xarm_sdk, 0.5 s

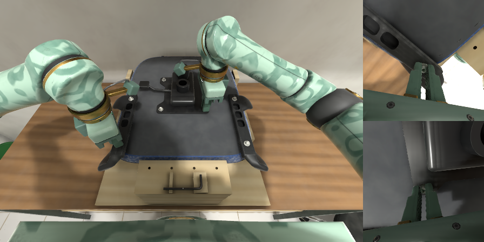R 455 -77 1019, 0 0 -100, 99 11 0, 9. L 320 170 1036, 0 0 -100, -88 -48 0, 8. Base. Head 0 54. Camera 131 1 1387, 58 0 -81, 0 -100 0
right.set_servo_cartesian([454.9, -77.0, 1019.5, 180.0, -0.2, 96.5])
right.set_gripper_position(66)
left.set_servo_cartesian([319.9, 170.4, 1036.1, 179.9, 0.1, -61.5])
left.set_gripper_position(63)
base.move(0.0, 0.0, 0.0)
head.move(0.1, 54.3)

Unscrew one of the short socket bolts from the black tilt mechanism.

right.set_servo_cartesian([454.5, -76.9, 1020.0, 180.1, -0.1, 97.2])
right.set_gripper_position(2)
left.set_servo_cartesian([319.3, 170.4, 1036.5, 179.8, 0.3, -61.3])
left.set_gripper_position(0)
base.move(0.0, -0.2, 0.0)
